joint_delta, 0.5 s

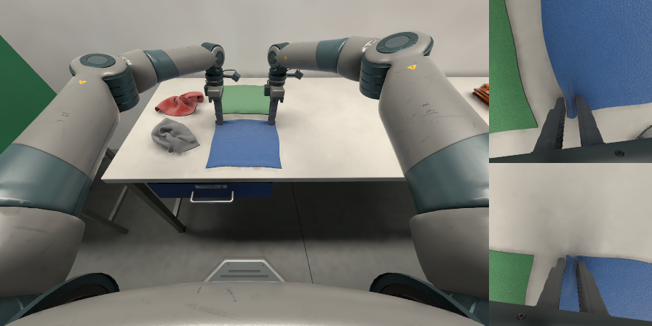R joints 100 13 -117 56 -64 80 -53, 747 -124 814, -10 0 -99, -99 0 10, 20. L joints 94 13 -102 55 103 -87 -49, 748 112 814, -10 0 -100, -100 0 10, 19. Torso joints 573. Base. Head 0 52. Camera 131 0 1291, 61 0 -79, 0 -100 0

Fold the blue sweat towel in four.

R509504480524516486509490 L499508500520500501512492 T499
